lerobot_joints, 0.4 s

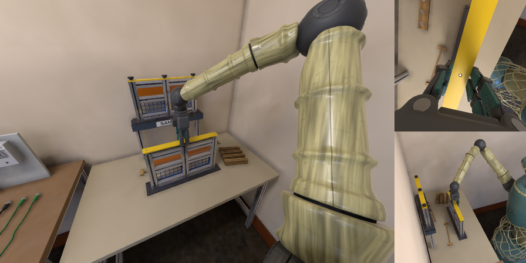R joints 153 33 21 110 134 61 -50, 675 -285 286, 0 -1 -100, -99 12 0, 38. Torso joints 555. Base. Head -31 30. Camera 128 -47 679, 74 -44 -50, -51 -86 0
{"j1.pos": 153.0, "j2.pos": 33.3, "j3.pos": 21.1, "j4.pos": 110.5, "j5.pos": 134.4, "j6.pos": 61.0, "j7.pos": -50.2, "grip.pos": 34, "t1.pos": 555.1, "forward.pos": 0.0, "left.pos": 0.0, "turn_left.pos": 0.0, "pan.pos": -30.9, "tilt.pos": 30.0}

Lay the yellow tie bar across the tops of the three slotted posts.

{"j1.pos": 151.9, "j2.pos": 33.3, "j3.pos": 20.9, "j4.pos": 111.1, "j5.pos": 133.4, "j6.pos": 59.4, "j7.pos": -49.5, "grip.pos": 24, "t1.pos": 555.2, "forward.pos": 0.0, "left.pos": 0.0, "turn_left.pos": 0.0, "pan.pos": -30.9, "tilt.pos": 30.0}
